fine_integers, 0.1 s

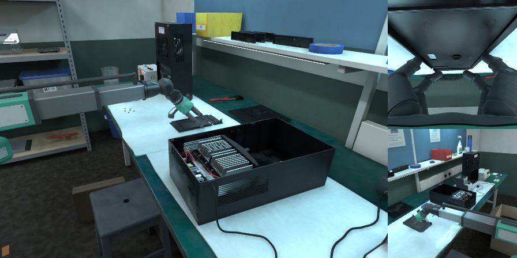R 690 744 792, 47 48 -74, -70 71 1, 113, tips 17 -65 145, 18 64 145, -18 30 145, -18 -30 145. Camera 1002 -312 1267, -27 86 -44, 95 30 1
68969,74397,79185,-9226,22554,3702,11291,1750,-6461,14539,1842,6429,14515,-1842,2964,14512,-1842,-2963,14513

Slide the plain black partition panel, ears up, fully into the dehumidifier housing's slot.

69071,74419,79382,-9232,22544,3579,9732,1850,-4512,14740,1842,3431,14613,-1842,2469,14413,-1842,-2468,14413
